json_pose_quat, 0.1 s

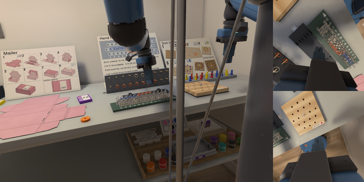R 435 -187 163, 14 0 -99, 0 -100 0, 2. L 503 137 77, -9 -14 -99, -83 55 0, 1. Base. Camera -223 172 250, 96 5 -28, 2 -100 -8
{"right": {"position": [0.435, -0.187, 0.163], "rotation": [0.001, 0.998, 0.002, 0.070], "gripper": 0.002}, "left": {"position": [0.503, 0.137, 0.077], "rotation": [0.075, 0.470, -0.878, 0.040], "gripper": 0.001}, "base": [0.000, 0.000, 0.000]}

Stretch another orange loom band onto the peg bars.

{"right": {"position": [0.435, -0.187, 0.164], "rotation": [0.001, 0.998, 0.002, 0.071], "gripper": 0.006}, "left": {"position": [0.491, 0.145, 0.078], "rotation": [0.085, 0.470, -0.877, 0.044], "gripper": 0.005}}
